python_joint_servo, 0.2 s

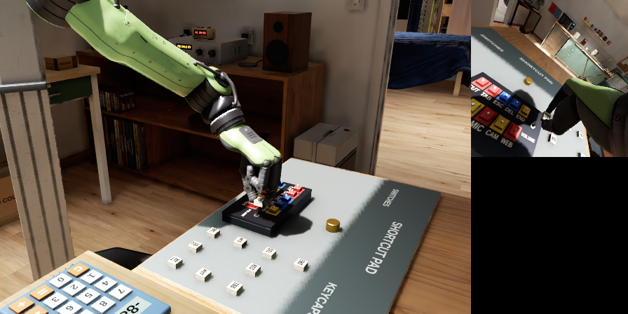R joints -36 54 93 -51 94, 261 -560 81, -3 -11 -99, 50 -86 8, 6, tips 15 31 124, 16 59 126, 6 45 65, -11 42 58. Torso joints 797. Base. Camera -91 -1170 445, 41 83 -37, 90 -44 0
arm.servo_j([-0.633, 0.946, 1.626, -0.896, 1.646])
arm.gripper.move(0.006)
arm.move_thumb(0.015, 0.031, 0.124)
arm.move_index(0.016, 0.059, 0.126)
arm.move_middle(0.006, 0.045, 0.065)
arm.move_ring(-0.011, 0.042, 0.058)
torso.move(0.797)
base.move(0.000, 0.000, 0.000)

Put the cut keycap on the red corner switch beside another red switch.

arm.servo_j([-0.475, 0.846, 1.627, -0.985, 1.496])
arm.gripper.move(0.000)
arm.move_thumb(0.015, 0.038, 0.122)
arm.move_index(0.017, 0.051, 0.124)
arm.move_ring(-0.011, 0.042, 0.057)
